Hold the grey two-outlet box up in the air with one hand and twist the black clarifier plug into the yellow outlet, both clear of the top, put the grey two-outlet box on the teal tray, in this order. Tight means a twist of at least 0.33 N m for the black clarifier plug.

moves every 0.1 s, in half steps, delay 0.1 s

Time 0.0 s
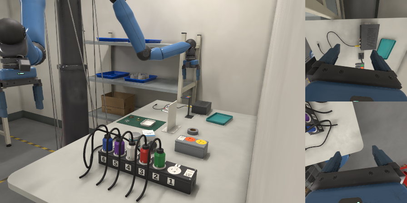C516 R403561406507600494445499417094e374523482 L567569625510599501577493437094e486525601

hold
B502500500
B509499500
B517497500
B523496500
B527496500
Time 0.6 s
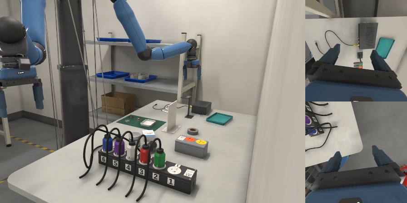C516 R405560402507600494445499417094e376523479 L569569621511599501577492437094e488525598

B529496500
B528496500
B524497500
B518498500
B510499500
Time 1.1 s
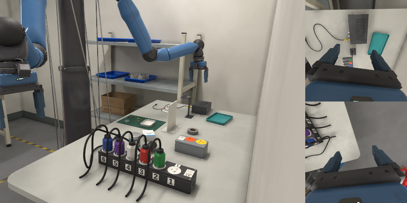C516 R413562387506600495445499417094e384523465 L577569607510599502577493437094e495525584

hold
hold
R502494508496496499466 L494496493501502496500
R513492509491492496500 L492494477502506491500
R527490513486486494500 L488492456503512482500
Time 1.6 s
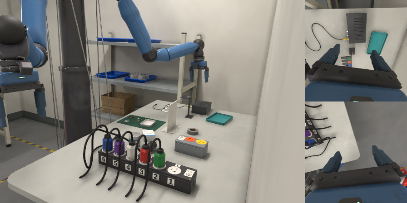C516 R414560388507599492446497416094e385523464 L577568605513599502576491436094e495525582

R536486519479480493500 L482490436506518476500
R544480529473474491500 L473486418505522472500
R552474537468470490500 L468484407506526469500
R555470541468468490500 L465484404506528471500
R557472540469468492500 L464484402505528474500
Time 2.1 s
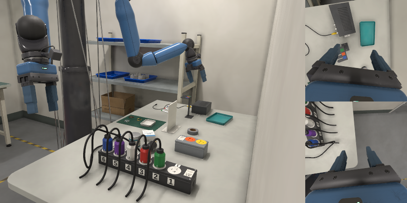C516 R426555395519594472466479408060e384529477 L570565583537593502558479421094e475533573

R559474541470468496500 L466486400502528479500
R559476541472468497500 L465488398501530483500
R559478541477468500500 L463488398503532487500
R558480544482468501500 L461490397502532491500
R557480546484468502500 L461492397500532494500
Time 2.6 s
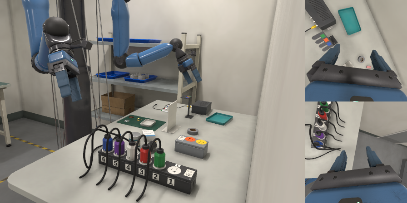C516 R442548407532584456494456411060e381533490 L560561556552585492529474408094e455535570

R555484547489466505500 L461494397501532496500
R557486546494464508500 L459496399500534500500
R557486548496464509500 L459498397500534500500
R558490550500464508500 L459500397502534501500
R556492551505462509500 L459502397502532501500
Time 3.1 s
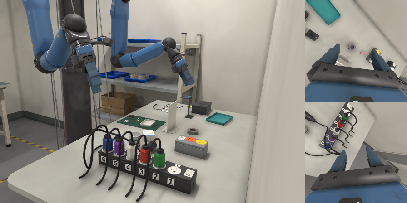C516 R458544420541583462527449418060e384533492 L548559527550584478499475403094e451534573

R554492551507460510500 L459502397504530501500
R554494551511458509500 L459504397506530498500
R552496552513456509500 L459504399507528496500
R552496552515456508500 L459504399510526493500
R550496550517456508500 L460506401512524490500
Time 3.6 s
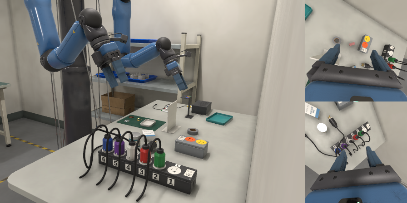C516 R473542435543589487562460432060e393530487 L537560499545584470471482406094e456535571

R547496549516458506500 L463506405513522488500
R542496544516462504500 L468504416513518486500
R534496538513468503500 L472504431511514487500
R522498527511478501500 L480502452506508492500
R513498517506486500500 L488500472505506495500
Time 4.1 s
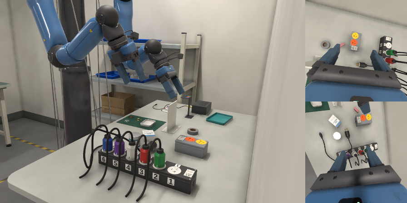C516 R485542447539591514584471454060e404525481 L528561476550582473455498411094e462534561

R507498509 L494498487
hold
hold
hold
R500502500 L500504500
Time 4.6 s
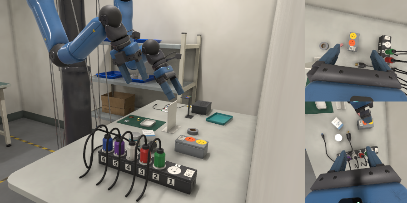C516 R486541448538591517586472457060e406524480 L527561473551582473453500412094e463534559

R500512500e500512500 L500512500e499512502
R500524500e499526498 L498524501e500528500
R500536500e499538498 L498536501e500538500
R499544498e498542501 L500546500e499540502
R500552500e496542501 L500552500e499540502
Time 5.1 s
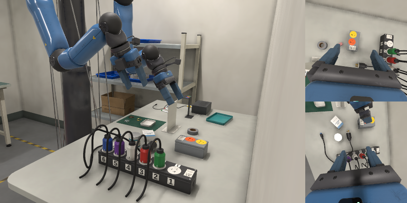C516 R486548448538591517586472457060e406529480 L527568473551582473453500412094e463539559

R500546500e498540501 L500544500e499540502
R500538500e500540500 L500538500e500540500
R500536500e500540500 L500538500e500540500
R498538501e500540500 L500538500e500540500
R500538500e500540500 L500538500e500540500
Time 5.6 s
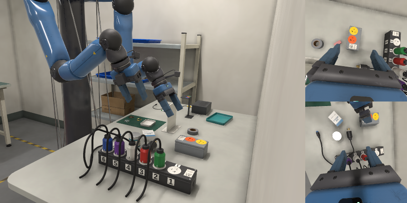C516 R486561448538591517586472457060e405540481 L527581473551582473453500412094e463550559

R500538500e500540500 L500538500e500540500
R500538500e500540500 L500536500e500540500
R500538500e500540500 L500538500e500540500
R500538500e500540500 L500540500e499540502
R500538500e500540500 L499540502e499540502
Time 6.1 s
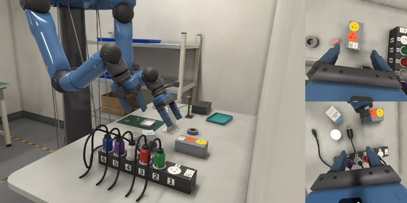C516 R486572448538591517586472457060e405551480 L527592473551582473453500412094e463561559

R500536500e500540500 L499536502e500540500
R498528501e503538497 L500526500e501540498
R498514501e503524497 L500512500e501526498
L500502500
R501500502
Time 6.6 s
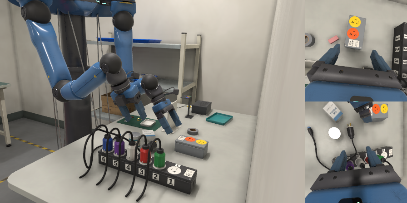C516 R486579448538591517586472457060e406561480 L527599474551582473453500412094e463572559

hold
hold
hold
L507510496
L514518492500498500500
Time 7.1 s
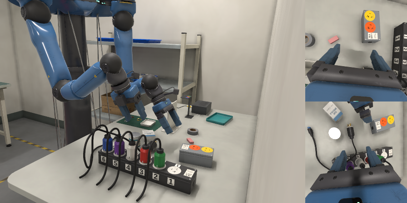C516 R486579448538591517586472457060e406561480 L527599473551582473453500412094e463571559

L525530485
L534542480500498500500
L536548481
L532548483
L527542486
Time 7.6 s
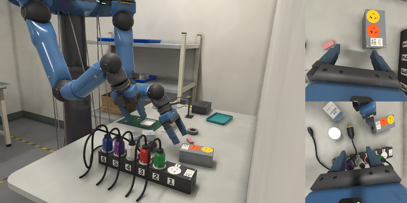C516 R486579448538591517586472457060e406561480 L535610469551582474454500411094e466570554

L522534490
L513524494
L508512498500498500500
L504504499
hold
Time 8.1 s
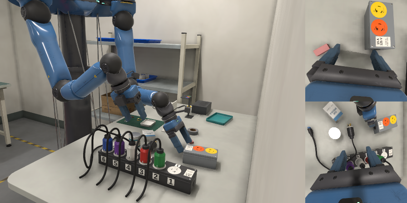C516 R486579448538591517586472457060e406561480 L539617467551582474455500411094e469569551

L500500500
hold
L500498500
L493492498
L486486496
L477476486500498500500
L473470472500494500500
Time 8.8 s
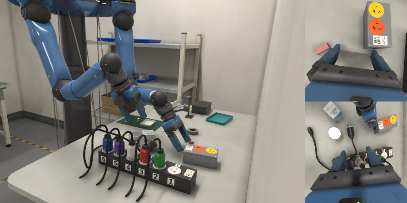C516 R486579448538591517586472457060e406561480 L537615466551582474455500411094e468569551

L477468456499488498500
L484476444500484500500
L499486444500486500500
L512498453500488500500
L528512467
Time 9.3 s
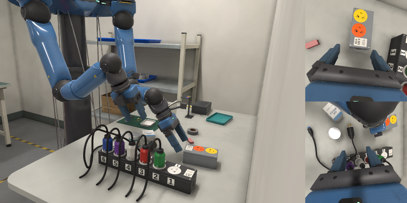C516 R486579448538591517586472457060e406561480 L534609453554582480466500406094e470566539

L542524478
L542530488
L535528492
L521520494
L511512495
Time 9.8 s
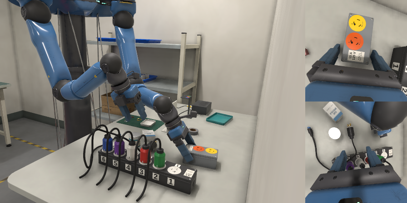C516 R486579448538591517586472457060e406561480 L544615448554582481468500405094e476561531

hold
hold
hold
hold
L500500500500498500460
L500500500500498500460
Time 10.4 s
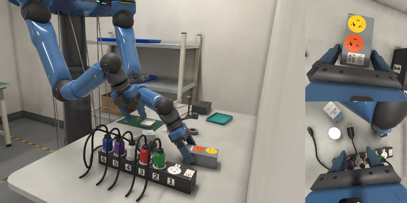C516 R486579448538591517586472457060e406561480 L545617447554582481468500405094e477560530

L500500500500500500460
L500498500500500500460
L499498502500500500460
L498498501500500500490
L500498500500500500490
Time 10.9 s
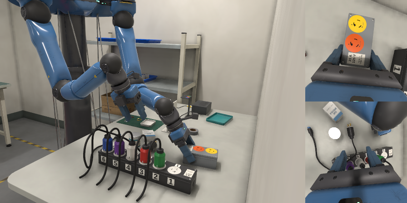C516 R486579448538591517586472457060e406561480 L545617447555582482468500405074e477560530

L500490500500500500490
L500480500
L500466500496498501500
L501454502492494502500
L502446506485486506500
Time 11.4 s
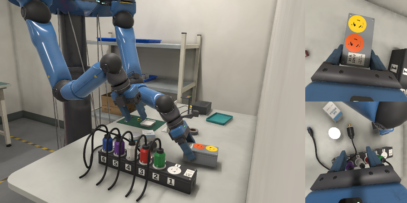C516 R486579448538591517586472457060e406561480 L545613447554582481469499405074e477560530

L502446508477478513500
L503450512468470519500
L503454512461462523500
L504456513459458524500
L504458513461458525500
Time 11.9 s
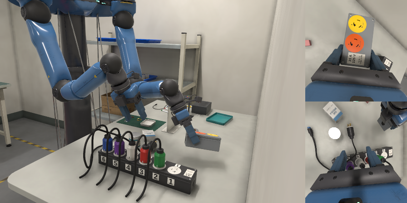C516 R486579448538591517586472457060e406561480 L545599450547584472495471404074e478562534

L506458513464456527500
L504458515466456528500
L504460515466456528500
L506462515469454530500
L506462513471454529500
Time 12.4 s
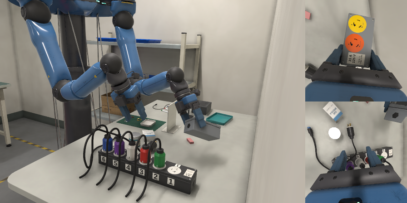C516 R486579448538591517586472457060e406561480 L547588454538584461544446428074e480564539

L506462515473452528500
L504466515473452530500
L504468515475452530500
L504470515476454532500
L505470517476454534500
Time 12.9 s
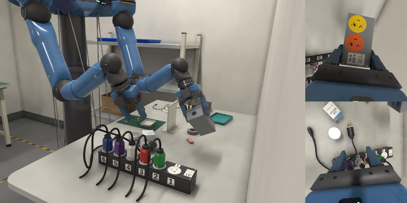C516 R486579448538591517586472457060e406561480 L548579458533583455584452473074e482563540

L507472517478452533500
L506474515480452533500
L504476515481454535500
L504478515479454537500
R501500502502500501500 L505480517480454539500
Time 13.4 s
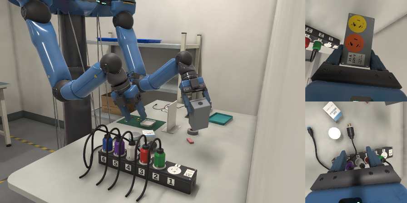C516 R486579448538591517586472457060e406561480 L550572462527583451596483523074e486563541

R505506505503500503500 L503480518482456540500
R511516511504500507500 L502482516483456542500
R518528518506498513500 L504484515483458544500
R525542522509498516500 L502486516486460546500
R527552523509500518500 L502486516486460547500
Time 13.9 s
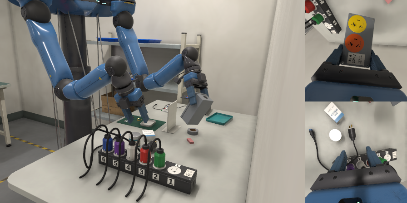C516 R489583450532592521588479456060e409560480 L551567466515582445575526560074e490561542

R525560524509500516500 L502488516487460549500
R522562521508500514500 L500488515490462553500
R517556516505500511500 L500488515492466552500
R511548511505500509500 L502488514492468552500
R508532508504500505500 L500490515493472548500
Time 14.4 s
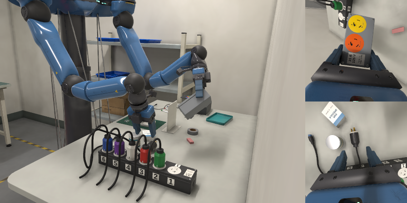C516 R496599456518594529590496456060e417555479 L551565470497579439527559576074e496559544

R505518505501500502500 L499490511495478541500
R501508504 L500492506497486528500
R499500502500500500500 L500494506499490517500
hold
R499498498 L498498501499500502500
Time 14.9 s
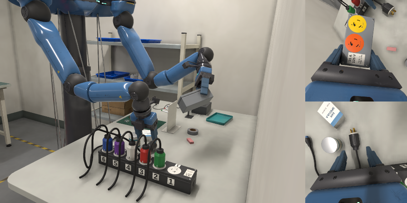C516 R497605458515594530590500456060e418554479 L552563473484573434491566575074e500558546

L498496501499500502500
L500496500
hold
hold
hold
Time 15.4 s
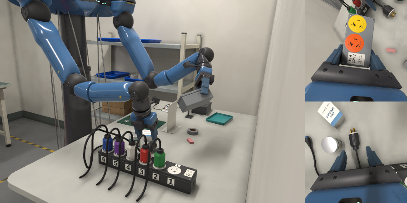C516 R497605457515594530590500456060e419554479 L552563473483573434490566575074e500558546

hold
L498496501
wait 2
R500506506500502500491
R504514513
R506526521
R507536525
